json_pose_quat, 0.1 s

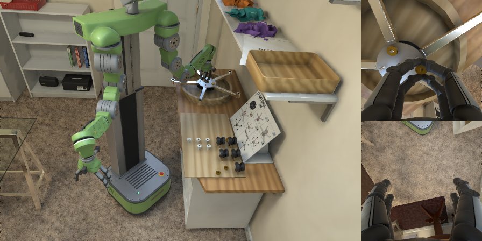R 325 -511 975, 0 0 -100, 86 52 0, 126, tips 18 -74 147, 18 74 147, -18 74 147, -18 -74 147. L 79 649 917, 1 -1 -100, -12 -99 1, 0, tips 19 3 146, 18 -6 146, -18 -4 146, -18 3 146. Base. Camera 1054 -813 1978, -48 59 -65, 74 67 7
{"right": {"position": [0.325, -0.511, 0.975], "rotation": [0.001, -0.491, -0.871, 0.000], "gripper": 0.126, "thumb": [0.018, -0.074, 0.147], "index": [0.018, 0.074, 0.147], "middle": [-0.018, 0.074, 0.147], "ring": [-0.018, -0.074, 0.147]}, "left": {"position": [0.079, 0.649, 0.917], "rotation": [0.005, 0.998, -0.063, 0.003], "gripper": 0.000, "thumb": [0.019, 0.003, 0.146], "index": [0.018, -0.006, 0.146], "middle": [-0.018, -0.004, 0.146], "ring": [-0.018, 0.003, 0.146]}, "base": [0.000, 0.000, 0.000]}

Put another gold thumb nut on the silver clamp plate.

{"left": {"position": [0.023, 0.659, 0.916], "rotation": [0.003, 0.992, 0.122, -0.001], "thumb": [0.018, 0.000, 0.144], "index": [0.018, -0.001, 0.144], "middle": [-0.018, 0.002, 0.143], "ring": [-0.018, -0.002, 0.143]}}
